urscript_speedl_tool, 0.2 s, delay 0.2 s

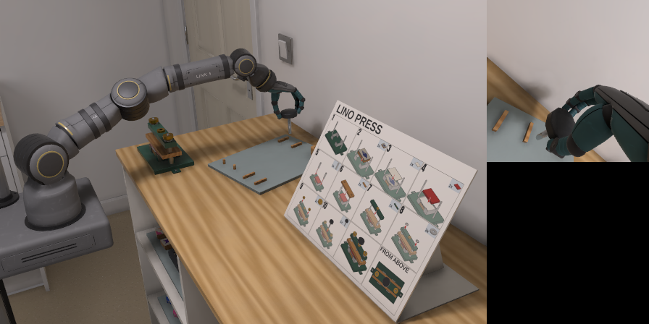R 89 578 1520, 13 99 4, 94 -14 32, 44, tips 13 11 105, 20 67 105, 6 68 105. Base. Camera 1652, -3 43 90, 100 7 0

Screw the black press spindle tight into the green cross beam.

speedl(in_tool([0.034, -0.085, -0.030, 0.00, 0.03, -0.26]), a=5)
rq_move(163)
set_thumb([0.000, 0.000, 0.000])
set_index([0.000, 0.000, 0.000])
set_middle([0.000, 0.000, 0.000])
set_base([0.000, 0.000, 0.00])
